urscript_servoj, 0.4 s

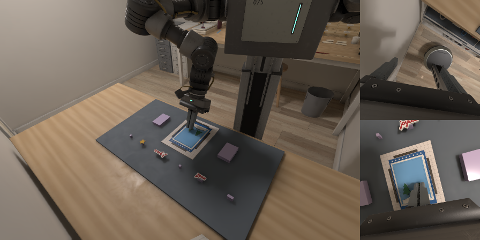R joints 98 23 -123 125 -71 -30 28, 477 -218 38, 36 -11 -93, -29 -96 0, 3. L joints 128 -15 89 140 66 30 138, 307 429 276, 0 0 -100, 0 -100 0, 110. Torso joints 751. Camera 976 -5 516, -69 -35 -64, -40 91 -8
servoj([1.7178, 0.4004, -2.1430, 2.1833, -1.2433, -0.5197, 0.4818]) # right
rq_move(248) # right
servoj([2.2316, -0.2546, 1.5581, 2.4448, 1.1516, 0.5311, 2.4001]) # left
rq_move(0) # left
set_torso([0.751])

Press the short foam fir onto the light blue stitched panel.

servoj([1.6960, 0.4028, -2.1467, 2.1613, -1.2320, -0.5357, 0.4586]) # right
rq_move(240) # right
servoj([2.2304, -0.2559, 1.5598, 2.4426, 1.1527, 0.5309, 2.4044]) # left
